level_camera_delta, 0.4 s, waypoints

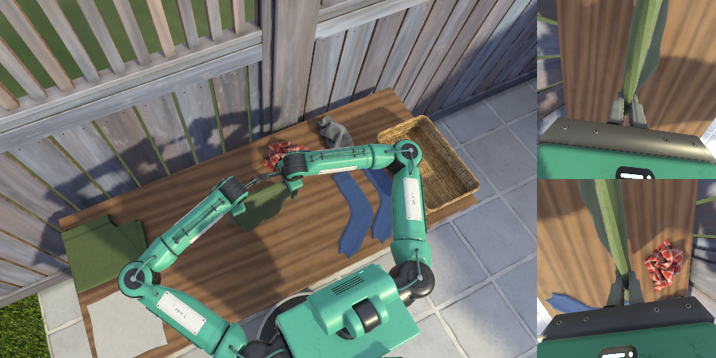R 74 1270 596, -9 98 18, -42 -20 88, 8. L -121 1269 505, -10 98 18, 43 20 -88, 10. Base. Camera 2326, 1 90 43, 100 -1 0

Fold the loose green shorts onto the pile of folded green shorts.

R476474549515500508497 L476474549515499507496 B500500500
